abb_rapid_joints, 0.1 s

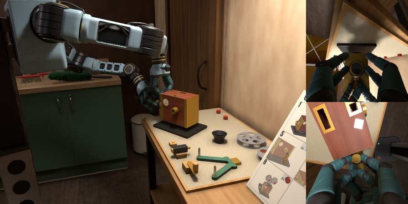R joints 75 24 -87 82 72 -94 -116, 504 -116 144, -2 -17 -99, -99 10 0, 15, tips 18 -17 131, 19 15 131, -19 5 128, -19 -6 128. L joints 41 20 -66 81 73 -41 -127, 494 -88 85, 17 -75 -64, 97 23 0, 36, tips 19 26 131, 19 -26 131, -19 -26 131, -19 27 131. Torso joints 825. Base. Camera -81 -1028 456, 48 82 -31, 85 -52 -5
T_ROB_R: MoveAbsJ [74.5,24.1,-86.6,82.3,72.2,-93.9,-115.7], vmax, fine, tool0;
T_ROB_R: g_MoveTo 15.1;
T_ROB_R: Set_thumb [17.9,-16.7,131.0];
T_ROB_R: Set_index [18.6,14.6,131.3];
T_ROB_R: Set_middle [-18.6,5.3,128.1];
T_ROB_R: Set_ring [-18.6,-5.5,128.1];
T_ROB_L: MoveAbsJ [41.1,20.1,-65.9,81.4,72.8,-41.5,-127.4], vmax, fine, tool0;
T_ROB_L: g_MoveTo 35.7;
T_ROB_L: Set_thumb [18.6,26.2,131.1];
T_ROB_L: Set_index [18.6,-25.7,131.1];
T_ROB_L: Set_middle [-18.6,-26.3,130.9];
T_ROB_L: Set_ring [-18.6,26.6,131.4];
Set_torso [825.1];
Set_base [0.0,0.0,0.0];

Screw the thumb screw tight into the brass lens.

T_ROB_R: MoveAbsJ [75.9,27.5,-89.7,89.9,70.7,-90.7,-134.7], vmax, fine, tool0;
T_ROB_R: g_MoveTo 1.0;
T_ROB_R: Set_thumb [18.9,-6.7,127.5];
T_ROB_R: Set_index [17.6,4.1,126.8];
T_ROB_R: Set_middle [-18.6,2.8,126.5];
T_ROB_R: Set_ring [-18.6,-2.6,126.6];
T_ROB_L: MoveAbsJ [41.0,20.1,-66.0,81.3,72.7,-41.4,-127.4], vmax, fine, tool0;
T_ROB_L: g_MoveTo 36.2;
T_ROB_L: Set_thumb [18.6,26.2,131.3];
T_ROB_L: Set_index [18.6,-26.1,131.2];
T_ROB_L: Set_middle [-18.6,-24.3,130.8];
T_ROB_L: Set_ring [-18.6,27.0,131.2];
Set_torso [826.3];
Set_base [0.1,-0.2,0.0];
